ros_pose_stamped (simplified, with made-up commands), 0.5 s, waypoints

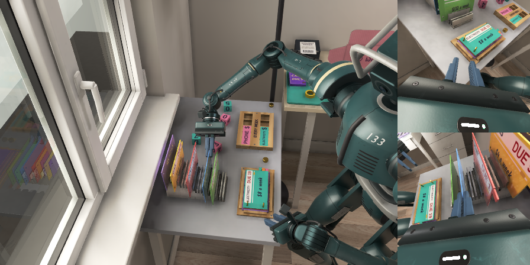R 452 -350 96, 31 78 -54, 90 -42 -9, 2. L 341 -23 70, 21 -80 -57, -97 -26 0, 25. Base. Camera 730 650 1161, -17 -72 -68, -96 28 -5
right_pose: {position: {x: 0.4521, y: -0.3500, z: 0.0958}, orientation: {x: -0.752, y: -0.450, z: -0.383, w: 0.291}}
right_gripper: {position: 0.0022}
left_pose: {position: {x: 0.3408, y: -0.0227, z: 0.0701}, orientation: {x: 0.703, y: -0.537, z: 0.369, w: 0.284}}
left_gripper: {position: 0.0250}
base: {forward: 0.0000, left: 0.0000, turn_left: 0.000}

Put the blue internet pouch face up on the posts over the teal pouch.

right_pose: {position: {x: 0.4529, y: -0.3523, z: 0.1843}, orientation: {x: -0.770, y: -0.421, z: -0.347, w: 0.330}}
right_gripper: {position: 0.0002}
base: {forward: -0.0001, left: -0.0001, turn_left: 0.000}
